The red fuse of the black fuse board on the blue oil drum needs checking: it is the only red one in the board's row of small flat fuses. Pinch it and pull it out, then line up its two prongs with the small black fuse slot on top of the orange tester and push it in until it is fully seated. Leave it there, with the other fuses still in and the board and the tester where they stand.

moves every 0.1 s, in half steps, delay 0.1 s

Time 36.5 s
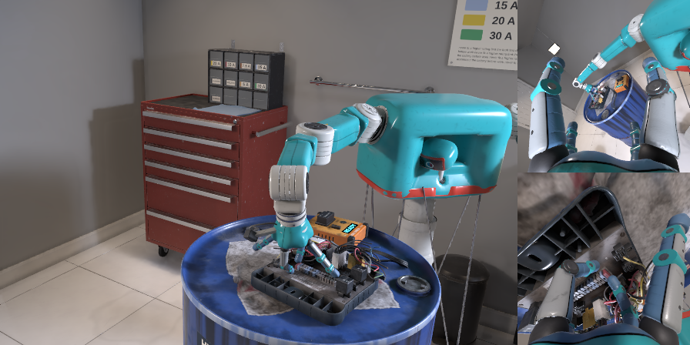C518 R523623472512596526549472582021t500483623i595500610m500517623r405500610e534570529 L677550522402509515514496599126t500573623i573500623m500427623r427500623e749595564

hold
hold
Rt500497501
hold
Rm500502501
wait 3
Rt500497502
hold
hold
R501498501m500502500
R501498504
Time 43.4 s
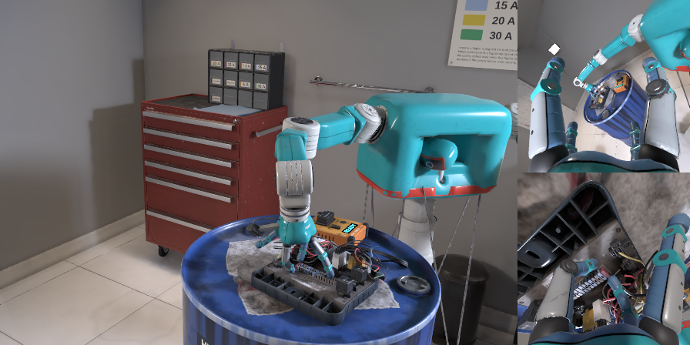C518 R524623473509598520553478582024t500480624i595500610m500518623r419500618e526569535 L676550522402509515514496599126t500573623i573500623m500427623r427500623e749595564

R501508504
hold
hold
R500508500501504501500t500505498i501500499m500498500r485500490
R499506499501504499500t500517492i499500501m500483491r488500493
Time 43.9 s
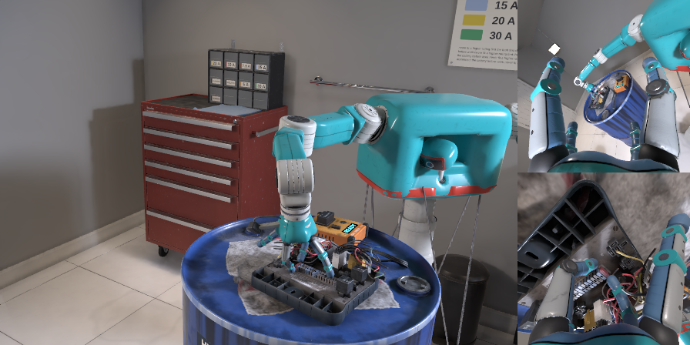C518 R524623474509598518556480581022t500480624i595500610m500516622r419500618e524568537 L677550522402509515514496599126t500573623i573500623m500427623r427500623e749595564

R500504500503504497500i498500502r493500496
R500504500503506497500t500511494i497500502m500481489r502500501
R497504500504506496500t500506497i497500502m500481489r504500503
R499502501504504493500t500506497i497500502m500480488r503500503
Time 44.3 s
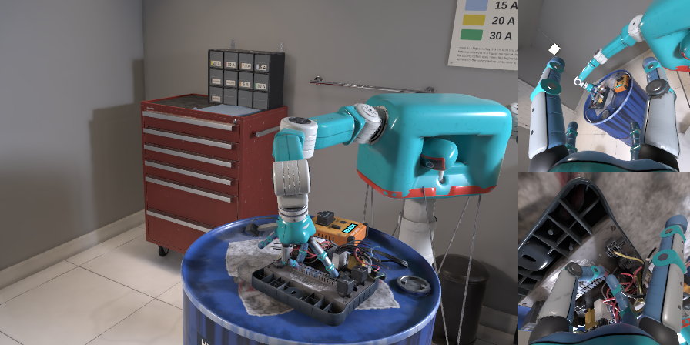C518 R524624474512597519557477579008t500493618i593500612m500514622r410500613e525569536 L677550522402509515514496599126t500573623i573500623m500427623r427500623e749595564

Rt500507496i495500504m500479486r503500502
R500502500500502500500t500508495i494500504m500477485r504500503
Rt500509495m500476484r502500501
Rm500475483r503500502
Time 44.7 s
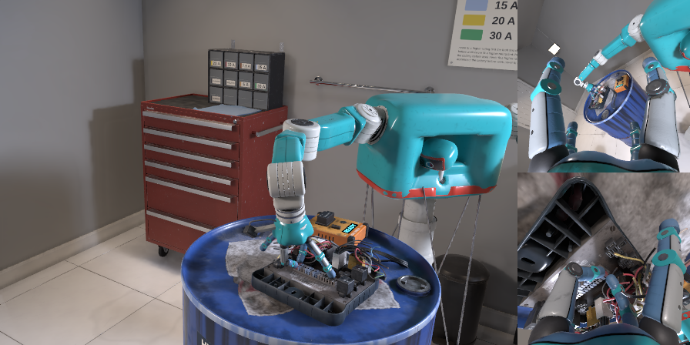C518 R524624474516596521558474577007t500493618i588500615m500514622r414500616e526570534 L676550522402509515514496599126t500573623i573500623m500427623r427500623e749595564

Rt500510494i496500503m500474482
Rt500511493i495500503m500472480r504500502
Rt500512492
Rt500512493r504500502
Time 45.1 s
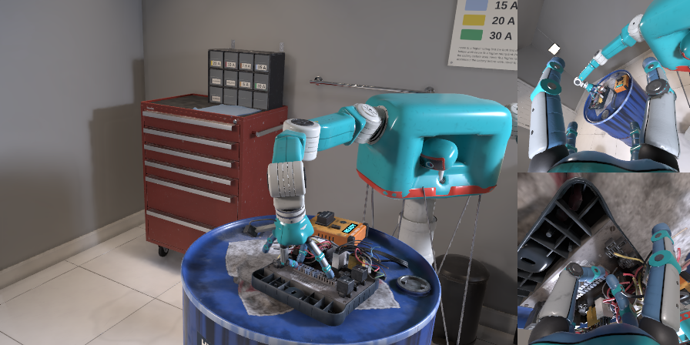C518 R524623474516597521558474577007t500493618i582500619m500514623r417500618e526570534 L677550522402509515514496599126t500573623i573500623m500427623r427500623e749595564

Rt500511493i497500502m500473481r505500503
Rt500510494i496500502m500474482r506500503
Rt500508495i497500501m500476484
Rt500507496m500477486r504500502
Rt500506497i498500500m500479487r505500502
Rm500480488
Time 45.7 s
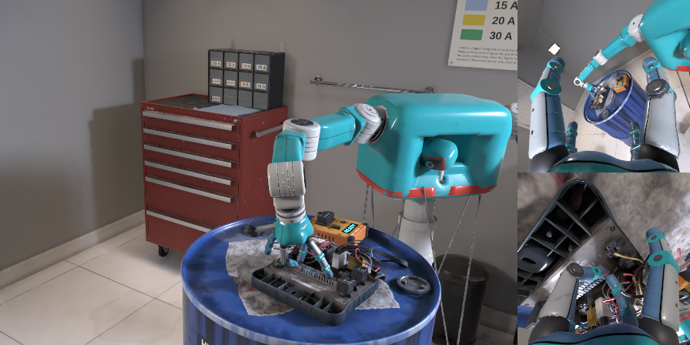C518 R524623474516597521558474577007t500494619i577500621m500514623r420500620e526570535 L677550522402509515514496599126t500573623i573500623m500427623r427500623e749595564

Rt500513491i501500500m500470478r503500501
Rt500519486i503500499m500463468r501500501
Rt500519485m500462466
Rt500520484m500462465r502500501
Rt500520483m500461463
